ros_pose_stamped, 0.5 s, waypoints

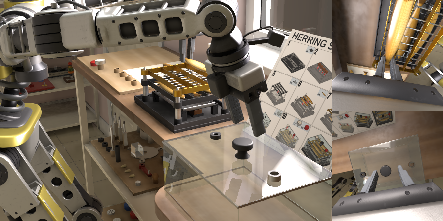R 536 -538 203, 28 12 -95, 39 -92 0, 55. L 484 121 146, -5 10 -99, -92 -40 0, 15. Base. Camera 364 -1313 539, 3 93 -37, 100 -5 -3
right_pose: {position: {x: 0.5364, y: -0.5377, z: 0.2027}, orientation: {x: -0.968, y: -0.198, z: -0.152, w: 0.032}}
right_gripper: {position: 0.0548}
left_pose: {position: {x: 0.4843, y: 0.1214, z: 0.1458}, orientation: {x: -0.835, y: 0.548, z: 0.048, w: 0.030}}
left_gripper: {position: 0.0145}
base: {forward: 0.0000, left: 0.0000, turn_left: 0.000}

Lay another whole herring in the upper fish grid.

right_pose: {position: {x: 0.5362, y: -0.5376, z: 0.2030}, orientation: {x: -0.968, y: -0.198, z: -0.152, w: 0.032}}
left_pose: {position: {x: 0.4847, y: 0.1211, z: 0.1353}, orientation: {x: -0.834, y: 0.549, z: 0.046, w: 0.029}}
left_gripper: {position: 0.0109}
base: {forward: -0.0001, left: 0.0000, turn_left: 0.000}
